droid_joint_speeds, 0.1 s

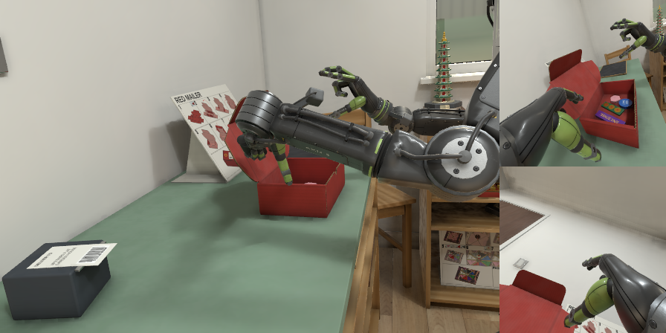R joints -10 16 -6 110 -10 29 32, 472 -157 1017, 89 44 -7, 7 0 100, 96, tips 15 -12 123, 24 106 124, 6 106 125, -10 40 66, -21 39 60. L joints 29 25 -10 83 82 -76 -39, 521 154 917, -5 -49 -87, -59 72 -37, 96, tips 15 12 123, 23 -104 125, 6 -106 125, -10 -41 66, -22 -39 59. Torso joints 453. Base. Camera 244 954 1132, 38 -89 -25, -93 -37 -10

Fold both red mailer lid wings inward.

[0.00, 0.00, 0.00, 0.00, 0.00, 0.00, 0.00, 0.00, 0.000, 0.000, 0.000, 0.000, 0.000, 0.000, 0.000, 0.000, 0.000, 0.000, 0.000, 0.000, 0.000, 0.000, 0.000, -0.17, -0.03, 0.26, -0.08, 0.07, 0.27, 0.24, 0.00, 0.000, 0.000, 0.000, 0.000, 0.000, 0.000, 0.000, 0.000, 0.000, 0.000, 0.000, 0.000, 0.000, 0.000, 0.000, 0.000, 0.000, 0.000, 0.00]
